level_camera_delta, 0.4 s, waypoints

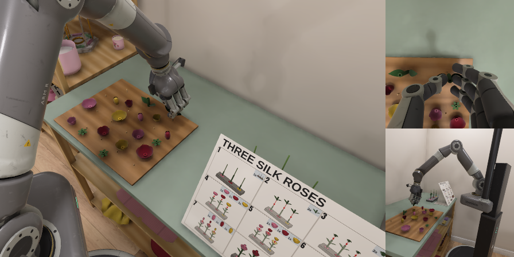R -51 672 716, 17 98 11, 75 -5 -65, 9, tips 0 -17 175, 30 14 178, 0 15 178, -30 13 177. Camera 764, 2 74 67, 100 -3 0

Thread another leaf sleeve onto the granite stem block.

R553447455500499500491t500502499i500501500m500498499r500500500
